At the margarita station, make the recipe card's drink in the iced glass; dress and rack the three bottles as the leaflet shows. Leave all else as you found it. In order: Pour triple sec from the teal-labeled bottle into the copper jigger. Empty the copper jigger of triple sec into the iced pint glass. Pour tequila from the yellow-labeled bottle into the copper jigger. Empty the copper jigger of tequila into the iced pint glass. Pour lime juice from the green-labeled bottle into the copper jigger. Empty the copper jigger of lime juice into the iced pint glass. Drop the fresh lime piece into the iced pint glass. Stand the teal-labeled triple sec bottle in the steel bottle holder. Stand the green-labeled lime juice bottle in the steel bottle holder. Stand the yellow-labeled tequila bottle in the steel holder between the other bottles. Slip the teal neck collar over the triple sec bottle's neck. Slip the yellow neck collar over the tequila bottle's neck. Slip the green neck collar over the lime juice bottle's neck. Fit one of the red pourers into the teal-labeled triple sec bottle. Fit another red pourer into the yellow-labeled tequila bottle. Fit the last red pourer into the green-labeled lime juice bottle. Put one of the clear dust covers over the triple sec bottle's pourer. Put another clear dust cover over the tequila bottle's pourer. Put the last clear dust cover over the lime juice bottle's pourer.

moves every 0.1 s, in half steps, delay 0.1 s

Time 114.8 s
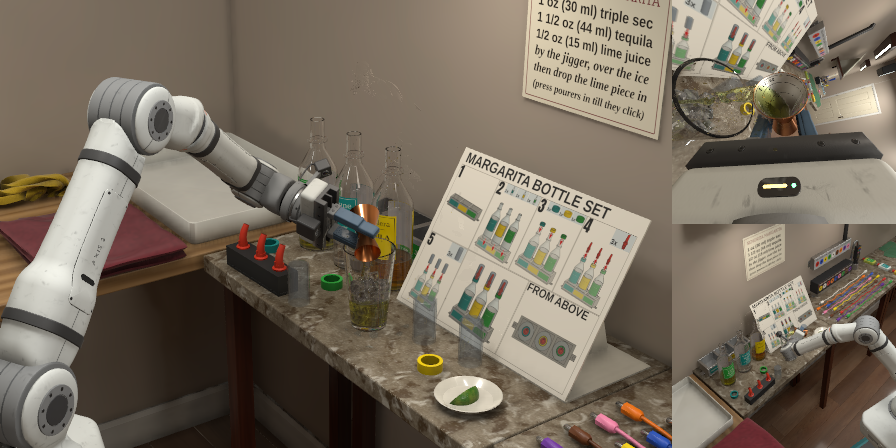C523 R516667640585524453503409459030e431603598

R500482502458500497500
R501476504454500496500
R499476506454500496500
R499478506458500497500
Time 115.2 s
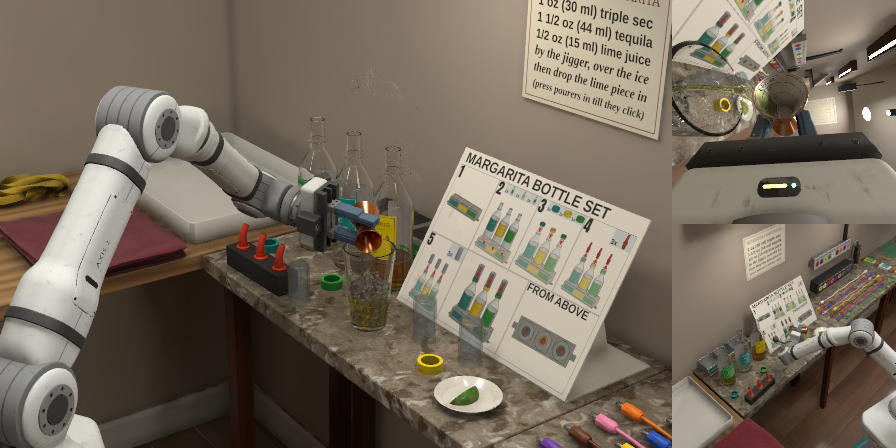C523 R517663640585506448500401489030e432607602

R499484506469498497500
R499486504479498499500
R498492502487500499500
hold
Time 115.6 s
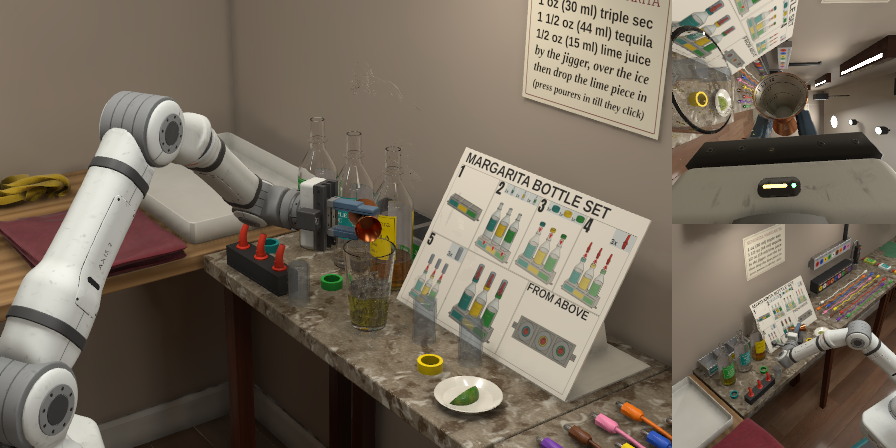C523 R516660642586495449499400509030e433610605

hold
hold
hold
hold
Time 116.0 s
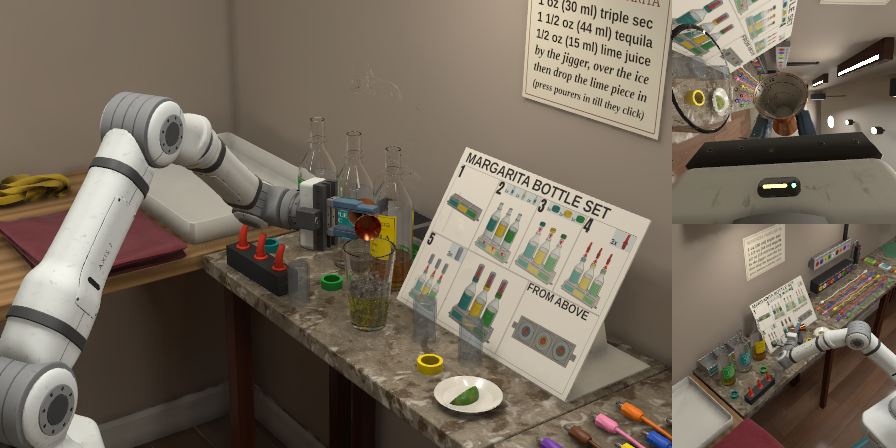C523 R516660642585494448499401510030e433610605

R500502498508500500500
R501506496519500502500
R501512494535500502500
R500516492548500503500
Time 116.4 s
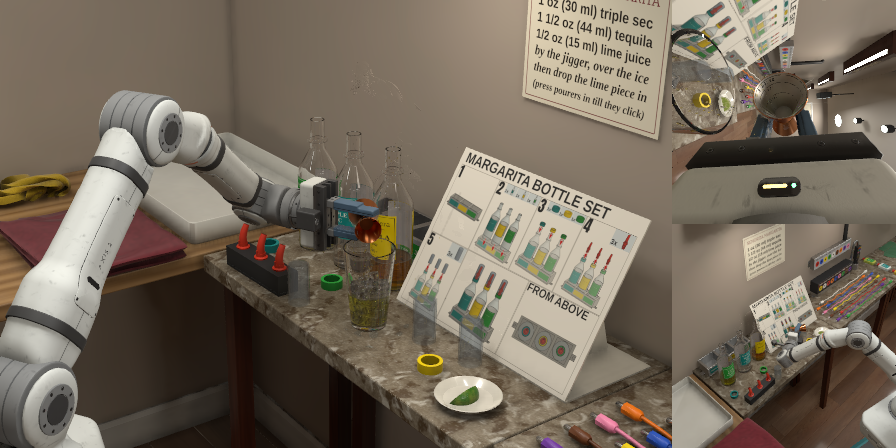C523 R516661641585497448499400505030e433609604

R498516492556500504500
R499516494559500505500
R500514498561500505500
R500510502561500505500
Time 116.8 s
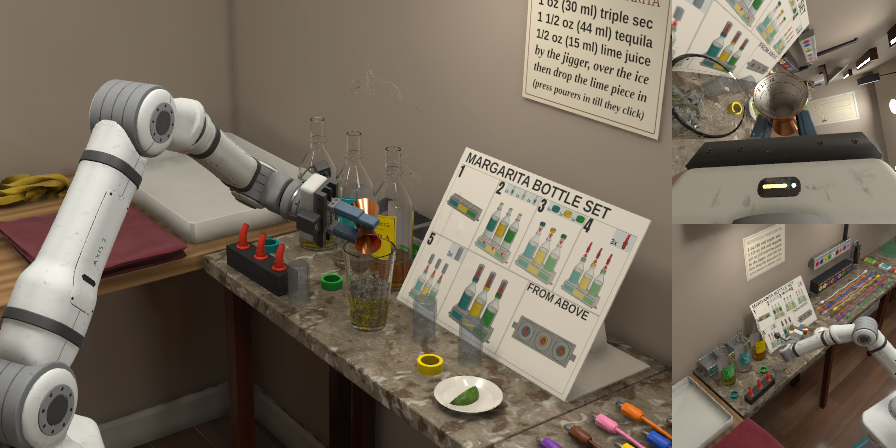C523 R516664640585521452502407463030e431604599

R503514497561500505500
R509524488560500503500
R518538471559498499500
R522552460560496495500
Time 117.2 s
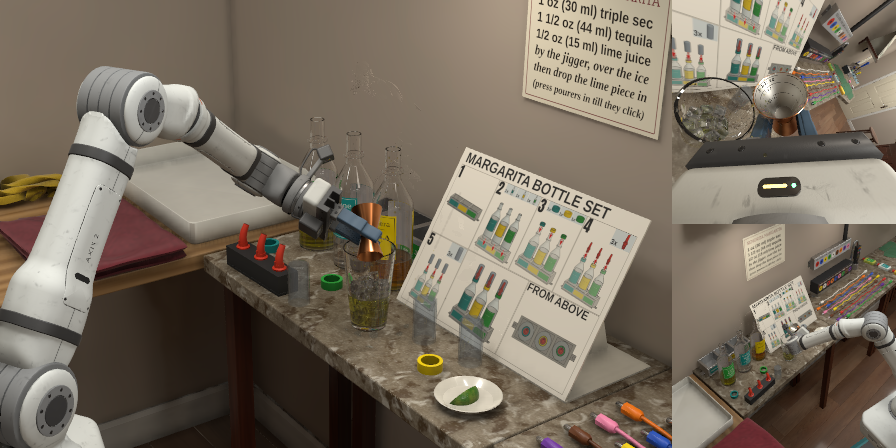C523 R517668639585539464504427432030e429598591

R522562460560492493500
R517570467560492495500
R513576477560494501500
R513580483557498508500
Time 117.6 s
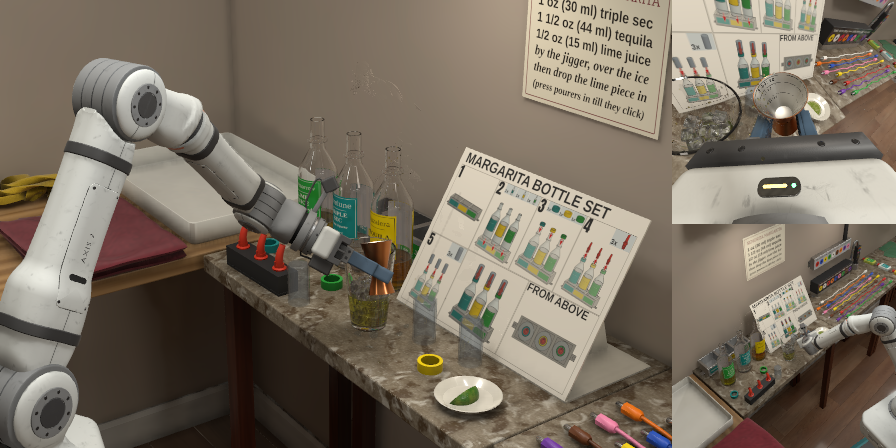C523 R522680632588546486506461408030e430593582

R511588493549500516500
R509592502539504518500
R505580505523504513500
R502564502510502506500
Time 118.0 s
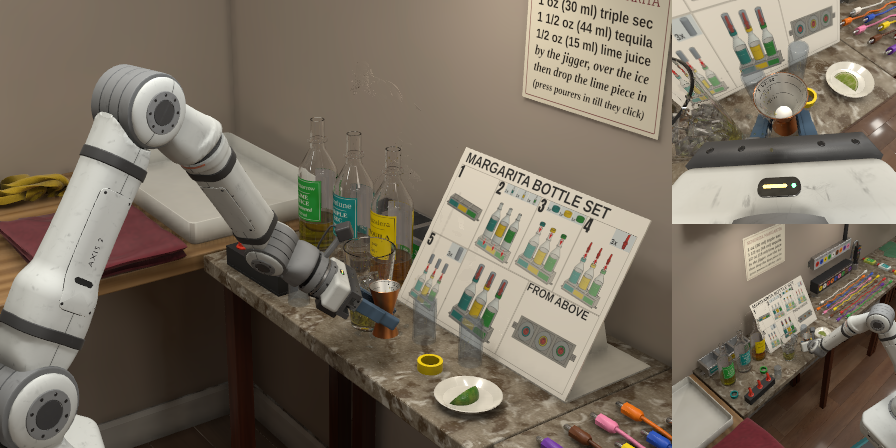C523 R524700630583556505508498400030e436595582

R500544500
R498530500
hold
R500504500
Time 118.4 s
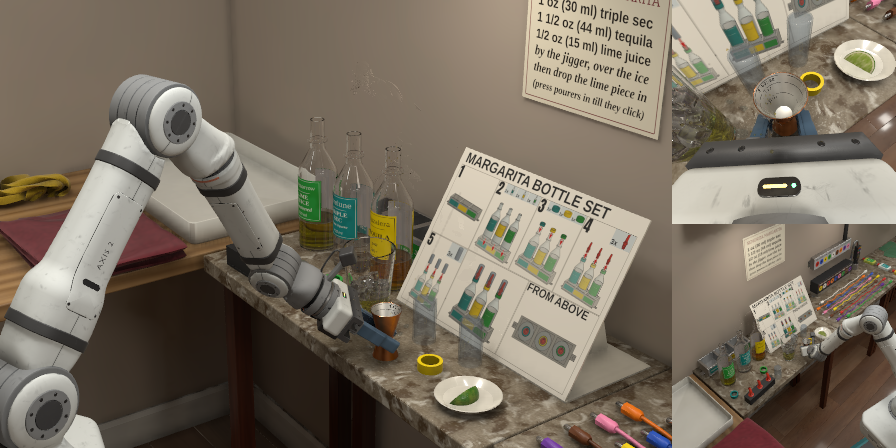C523 R524708631582557506507500400030e441599586

hold
hold
R500500500
hold
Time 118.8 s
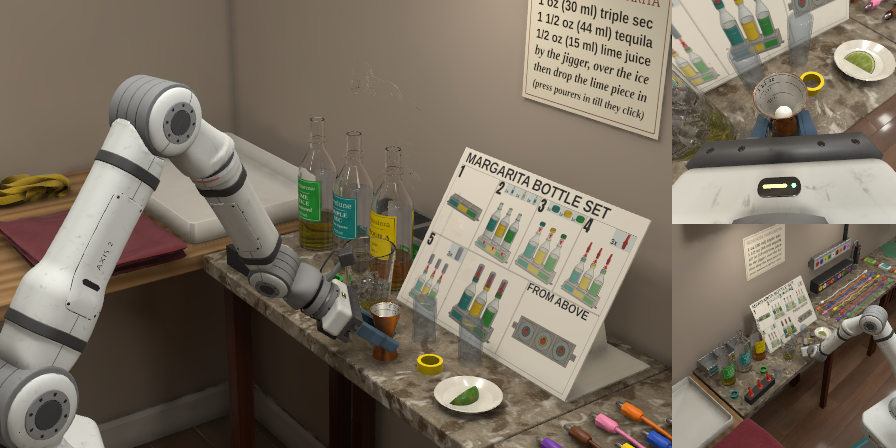C523 R524708631582557506508500400030e441600586

hold
hold
R500500500500500500520
hold
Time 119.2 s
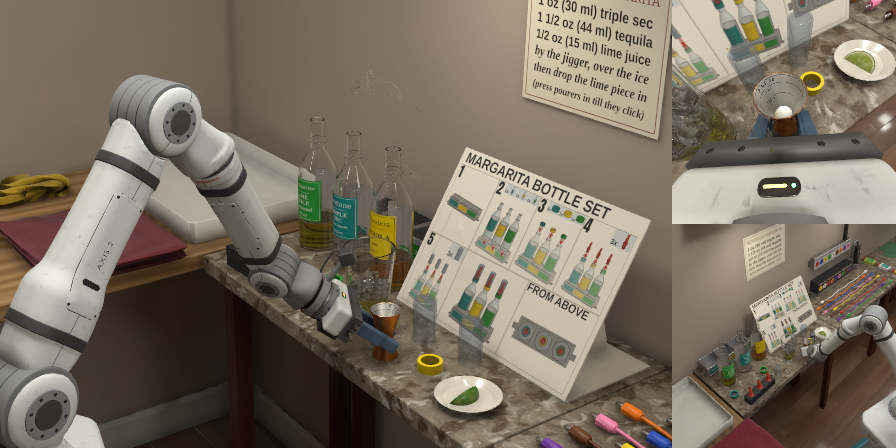C523 R524708631582557506507500400030e441600586

hold
hold
hold
hold
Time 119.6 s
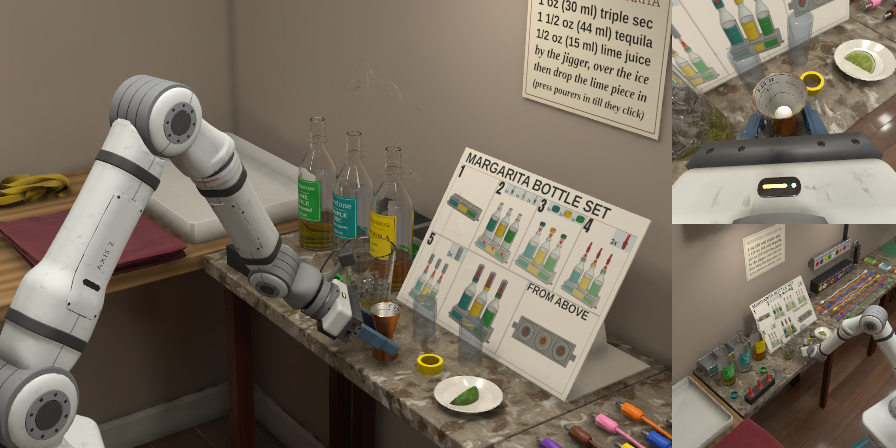C523 R524708631582557506508500400050e441600586

hold
hold
R485490499
R467478497
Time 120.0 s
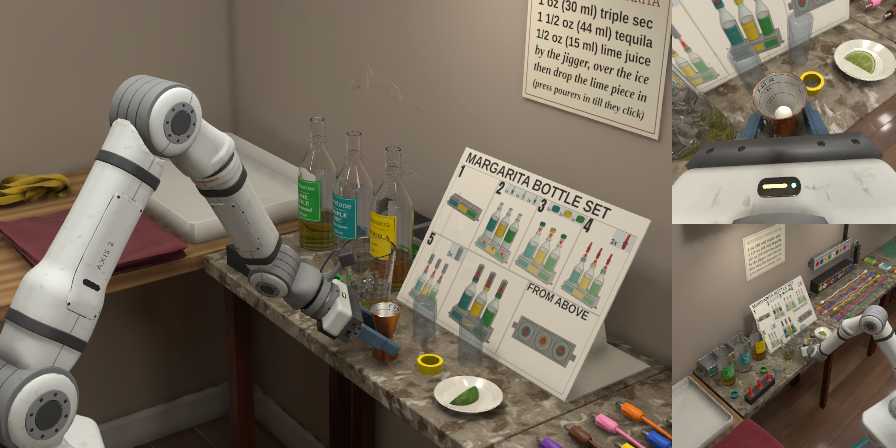C523 R524708631582557506507500400050e441600586

R440460499
R421448506500496500540
R413446534497488503540
R415450567493478504540
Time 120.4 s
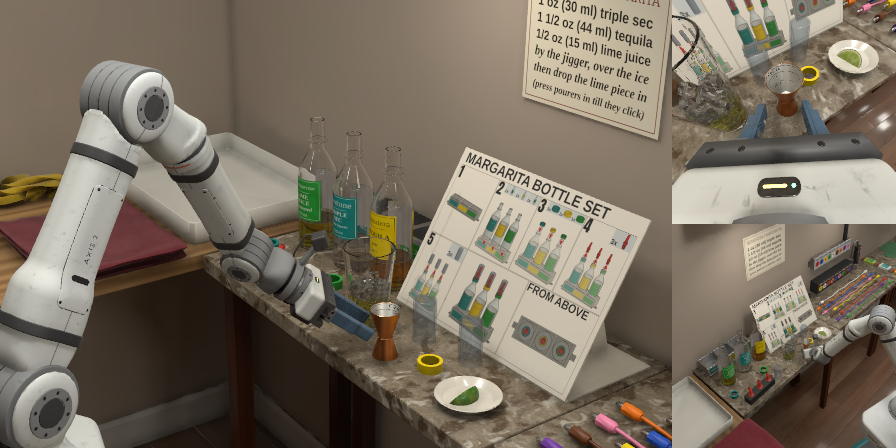C523 R511700631582557508510500400052e433594582

R430458598495474503539
R444460613498474500500
R458460620500476500500
R465460625502478500500
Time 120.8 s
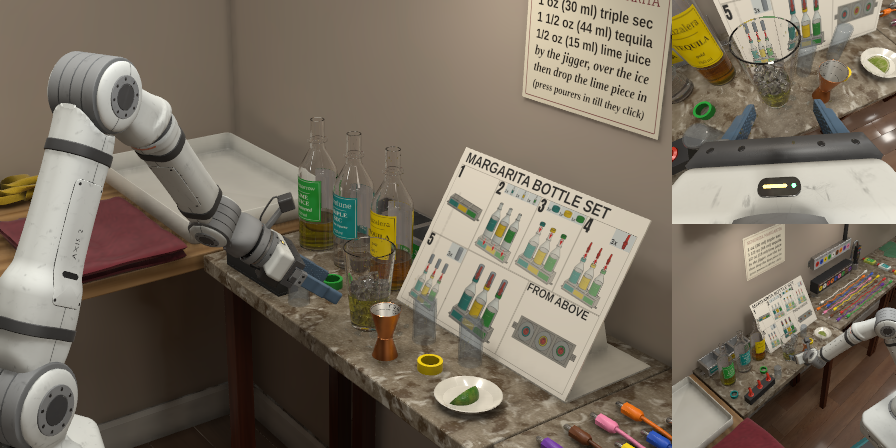C523 R498692648579559518524497403083e423590582

R467460626502478500500
R469460626502476500500
R469460624504476499500
R471458624503476497500
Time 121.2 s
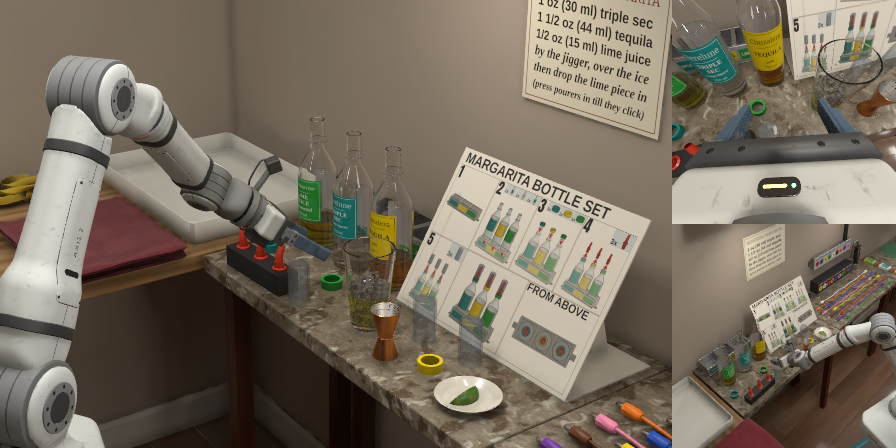C523 R491683677575558532541497409095e420593588

R469458624505476497500
R469458626505476497500
R467460624505476497500
R467460624507476494500
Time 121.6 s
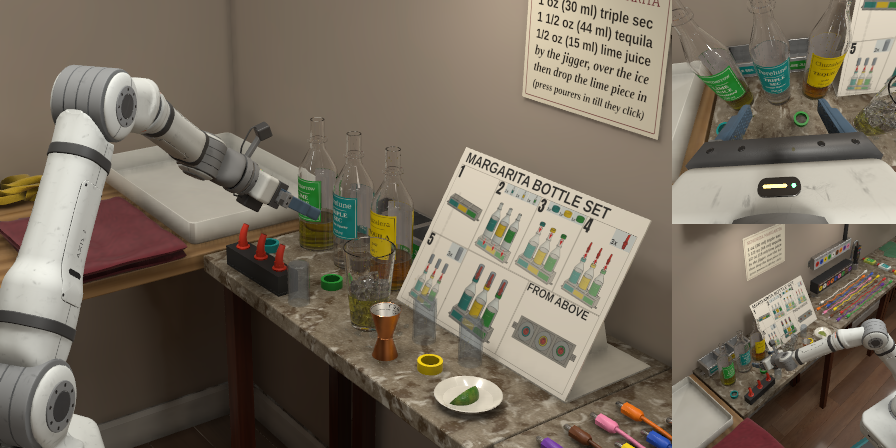C523 R484674702570556545555499417095e419598596

R469460616507478494500
R472462605507478494500
R479472581505482497500
R485480553505488497500
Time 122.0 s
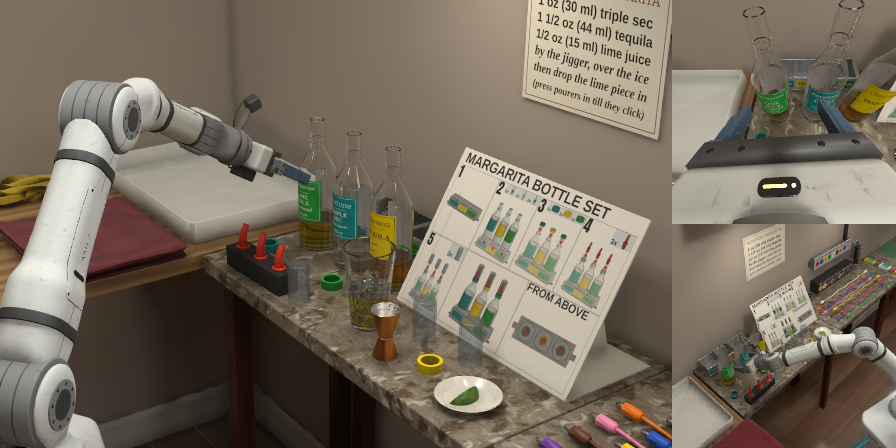C523 R478667725564551557567499426095e418606606

R493490524
R498496509
hold
hold
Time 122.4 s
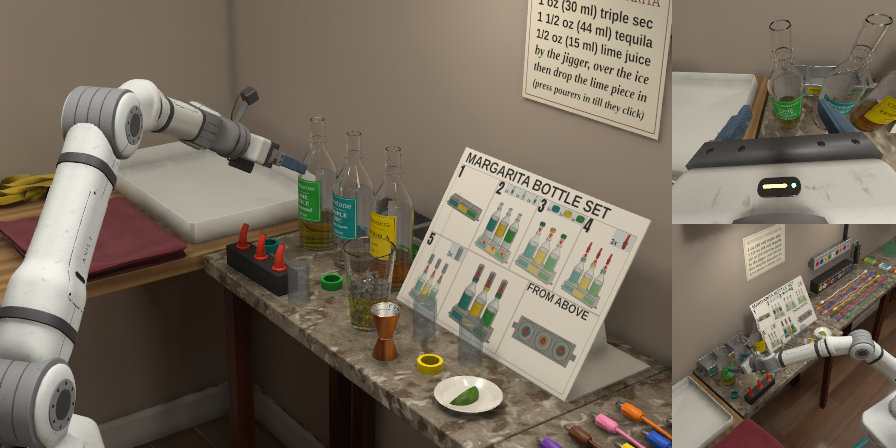C523 R477665730562550560570500428095e418609609

hold
hold
R502500498
R502498498
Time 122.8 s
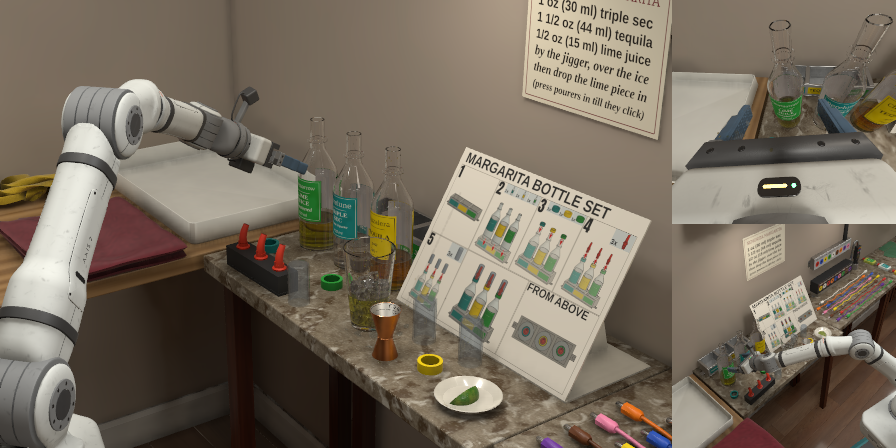C523 R477665730562550560570500428095e418609609

hold
hold
hold
R510514506
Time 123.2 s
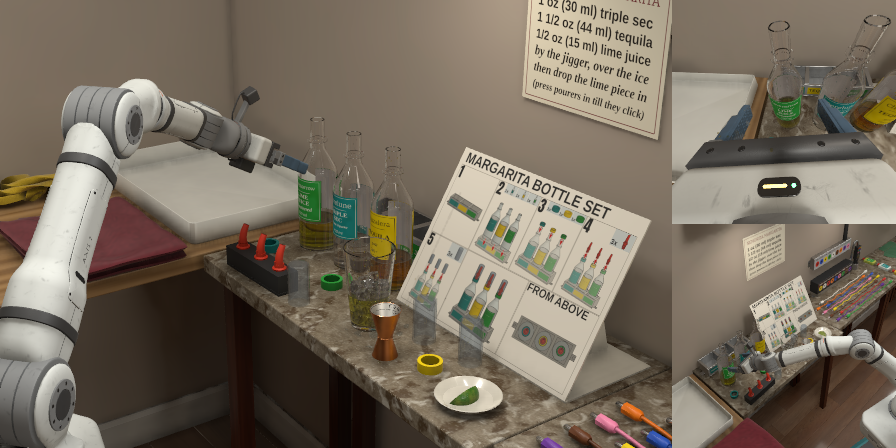C523 R477665729562550560570500428095e418609609

R520532516
R533554527
R541564536
R544560539
